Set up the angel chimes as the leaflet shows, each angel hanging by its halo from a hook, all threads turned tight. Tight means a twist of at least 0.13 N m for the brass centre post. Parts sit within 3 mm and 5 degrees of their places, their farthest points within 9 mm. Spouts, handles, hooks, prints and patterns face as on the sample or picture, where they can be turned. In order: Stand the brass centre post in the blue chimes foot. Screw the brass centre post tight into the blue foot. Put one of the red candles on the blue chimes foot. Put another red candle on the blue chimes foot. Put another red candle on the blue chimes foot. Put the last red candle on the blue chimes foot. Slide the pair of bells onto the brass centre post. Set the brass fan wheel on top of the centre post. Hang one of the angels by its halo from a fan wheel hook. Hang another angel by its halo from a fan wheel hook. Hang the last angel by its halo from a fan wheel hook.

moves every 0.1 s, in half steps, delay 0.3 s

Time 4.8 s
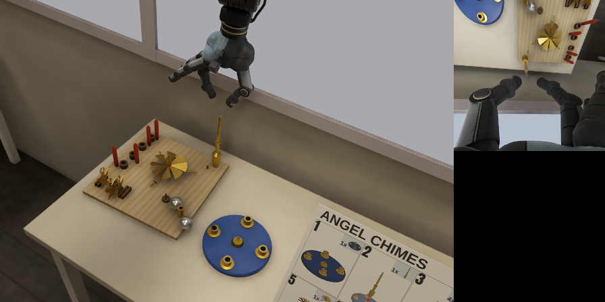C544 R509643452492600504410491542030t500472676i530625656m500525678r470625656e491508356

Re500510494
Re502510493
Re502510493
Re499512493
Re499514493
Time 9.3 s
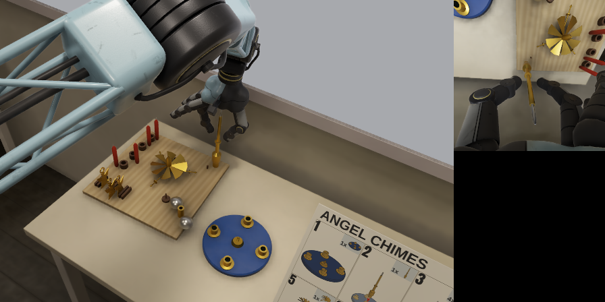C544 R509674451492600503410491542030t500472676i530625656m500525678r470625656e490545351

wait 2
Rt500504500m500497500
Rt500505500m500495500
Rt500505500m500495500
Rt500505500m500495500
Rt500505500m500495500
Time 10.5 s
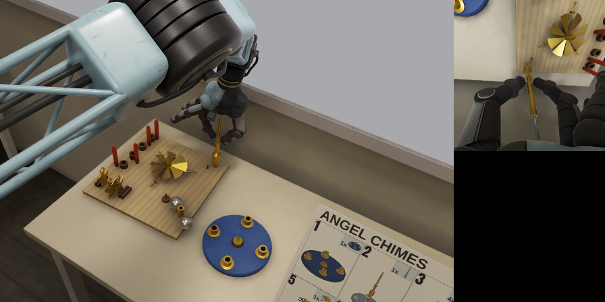C544 R509676451492600504410491542013t500480676i530625656m500517678r470625656e491548352

Rt500505498i500499501m500491497r500499501
Rt500516492i500496504m500474486r500496504
Rt500527485i500493506m500460474r500493506
Rt500529483i500492506m500457470r500492506
R500488500t500530483i500492506m500456470r500492506
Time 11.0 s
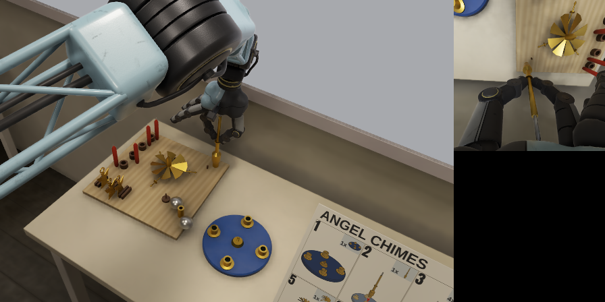C544 R509676451492600504410491542005t500485676i530625657m500513679r470625657e491548352

R500466500t500529484i500492506m500456471r500492506
R502448493i500492505r500492505
R503440480500498500500i500492505r500492505
R509444455i500492505r500492505
R517454425499494501500i500492505r500492505
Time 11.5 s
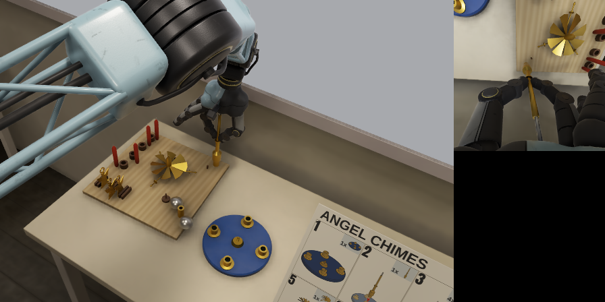C544 R509674451492600504410491542001t500487675i530614665m500511677r470614665e490547351

R525466401499492501500i500492505r500492505
R528480387499492501500i500491504r500491504e533444416
R528492382500492500500e533450413
R528500379497490500500e530458416
R526502380499490501500
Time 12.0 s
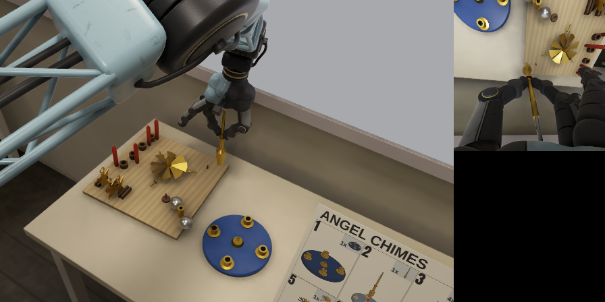C544 R512663441492600504409491540001t500487675i530603672m500511677r470603672e493532340

R528506382499490501500
R529506383499492501500
R526508386499492501500
R522506401499492501500
R517506423
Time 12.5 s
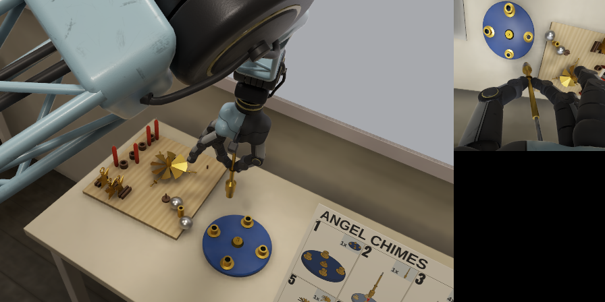C544 R519662409492600503405491531001t500487675i530595676m500511677r470595676e500521318

R512502452499496499500
R505500479
hold
hold
hold
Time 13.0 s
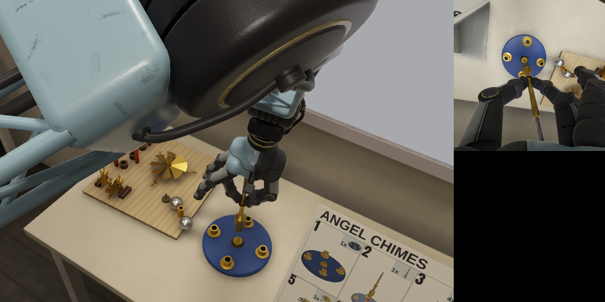C544 R525664387492600503404491526001t500487675i530595676m500511677r470595676e503516304

R501510499499500504500e516520493
R506522497498500507500e523532492
R507526499
R503520500
R499514501
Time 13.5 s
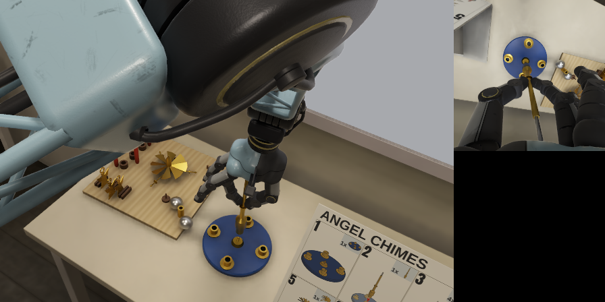C544 R525664386491600502404491526001t500487675i530595676m500511677r470595676e504516303

R500514500
R501514499
R499512501
R497508500
hold
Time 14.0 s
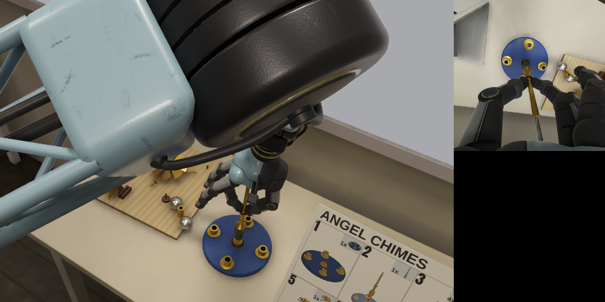C544 R526670386489599501404489526001t500487675i530595676m500511677r470595676e507522304

hold
hold
R500502500
R500506500
R499508501500500497500
R497504500500500492500
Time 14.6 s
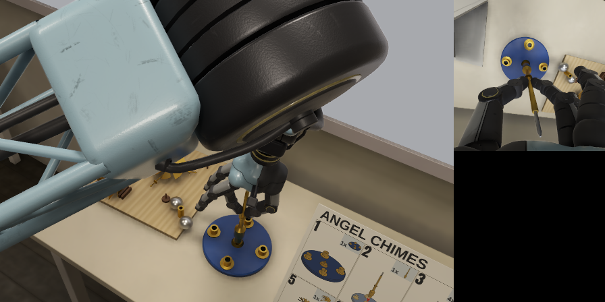C544 R526672386489599501404489526001t500487675i530595676m500511677r470595676e507523305

R497502500500500489500
R494502497497500489500
R496504493496500490500i500500501m500463474r500500501
R496504493496506490500
R495504491497528494500m500462474
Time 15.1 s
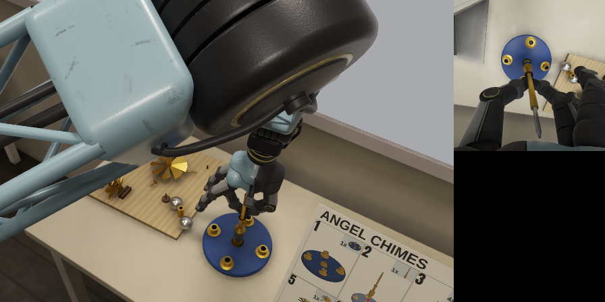C544 R526673387493600502404493526000t500491674i530595676m500505675r470595676e505521307

R496504490497554497500t500526485i500499500r500499500
R496504490499582499500
R496504490500600500500
R492504491500610500500e468482539
R493504490500612503500e468486539
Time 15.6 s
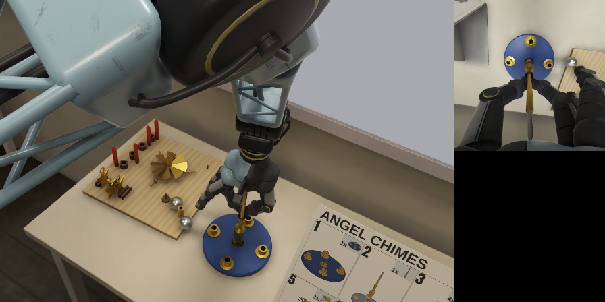C544 R526673387500600500409500542000t500490674i530595676m500506676r470595676e500517314

R492504494500614503500e464486543
R490504496499616501500e460486547
R487504496499616501500
R487504498500616500500
R489504500501618501500
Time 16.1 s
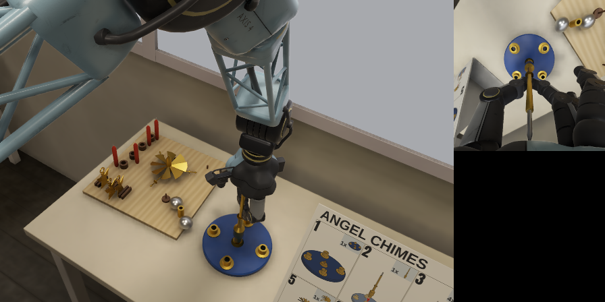C544 R527673386500600501478499598000t500491674i530594676m500505675r470594676e492512323

R487504504501618501500
R489504503501616501500
R490504507500614500500
R491504508500602500500
R493504513500584500500
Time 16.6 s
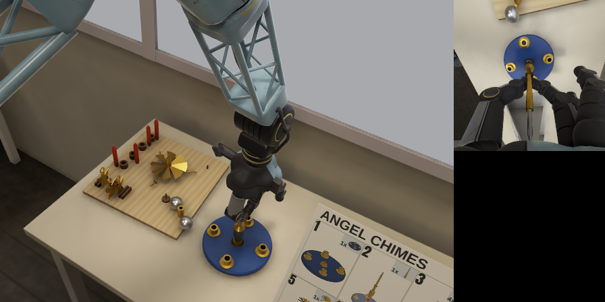C544 R526673385500600500571500571000t500490674i530595676m500506675r470594676e482509334

R494504511500552500500
R497504511500524500500
hold
hold
hold
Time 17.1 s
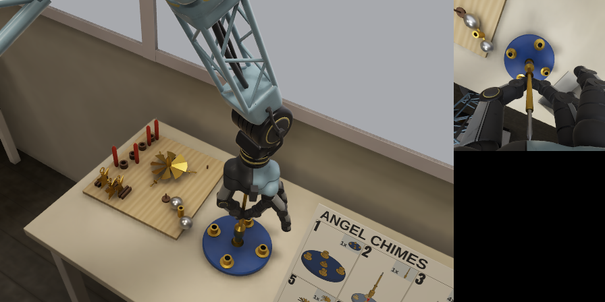C544 R525673384500600500600500501000t500490674i530595676m500506676r470595676e473508343

R498502513t500524486i500502499m500463476r500502499
R498500513t500513493i500512494m500478487r500512494
Rt500497500i500520489m500501499r500520489
R498498510501494501500t500489502i500522486m500513503r500522486
R498498510501472501500t500488502i500518487m500514503r500518487
R500498508500446500500t500488502i500512491m500513503r500512491
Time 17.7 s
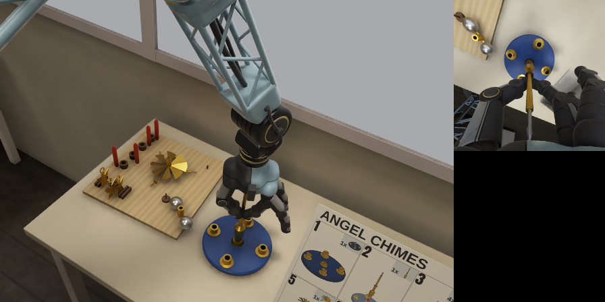C544 R525673385500600500600500498000t500490674i530598675m500506676r470598675e473508343

R500500500500418500500t500494501
R501498499500398500500t500498500m500501500e541500456
R501498499500388500500t500501500
R500500500500386500500
R499500501500388500500m500499500
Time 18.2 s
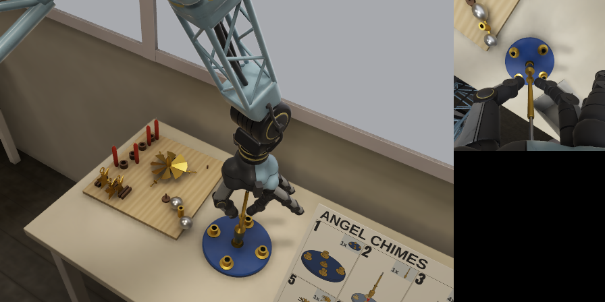C544 R525673386500600500595500531020t500477676i530624657m500521678r470624657e476508340

R500500500500388500500
R501500499500388500500
R500500500499386501500
R500500500499386501500e543518453
R500500500500388500500
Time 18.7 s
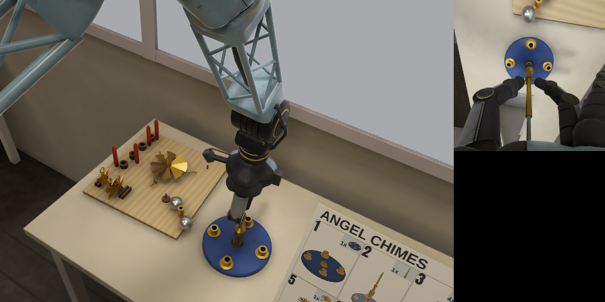C544 R525673386500600500527500596019t500478676i530625657m500520678r470625657e486509329

R501500499500390500500
R500500500500392500500
R500500500500394500500e538524455
R500500500500396500500
R500500500500398500500
